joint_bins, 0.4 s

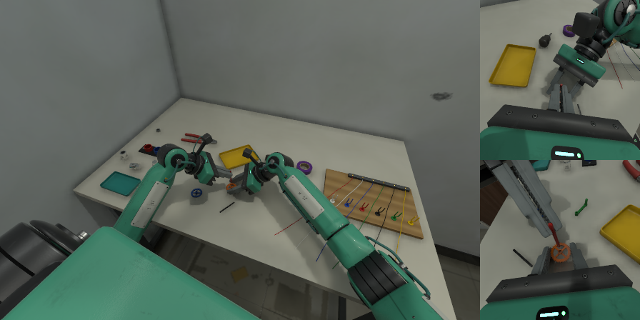R joints 49 -10 -61 59 -100 66 -62, 540 285 835, -26 71 -65, 94 34 0, 41. L joints 0 27 9 122 -123 79 -28, 532 296 907, 57 -50 -65, -66 -75 0, 3. Torso joints 654. Camera 127 40 1448, 63 32 -70, 46 -89 0

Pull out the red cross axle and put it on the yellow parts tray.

128 128 128 128 128 128 128 3 132 150 120 127 128 118 77 0 128
